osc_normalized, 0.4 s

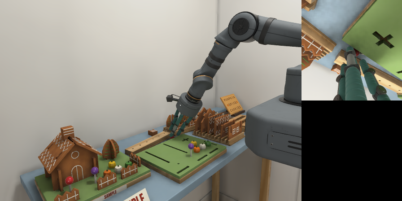R 597 -129 46, 52 0 -85, -84 19 -51, 35. Base. Camera -9 572 381, 72 -66 -19, -68 -73 -4

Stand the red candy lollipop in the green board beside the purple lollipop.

[0.073, 0.001, -0.118, 0.000, 0.000, 0.000, 0.46, 0.000, 0.000, 0.000]
